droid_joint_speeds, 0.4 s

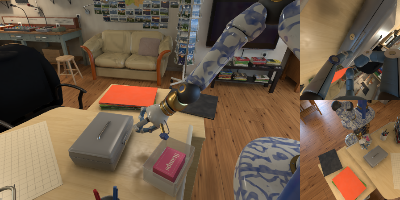R joints -28 50 46 121 20 -19 -61, 215 528 89, -1 69 -72, 1 72 69, 9, tips 0 0 147, 17 9 108, -17 9 108. Torso joints 516. Camera -276 375 524, 84 18 -51, 21 -98 0

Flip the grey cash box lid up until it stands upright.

[0.00, 0.04, 0.01, 0.00, -0.03, -0.04, 0.00, 0.93, 0.000, 0.000, 0.000, 0.000, 0.000, 0.000, 0.000, 0.000, 0.000, 0.000]
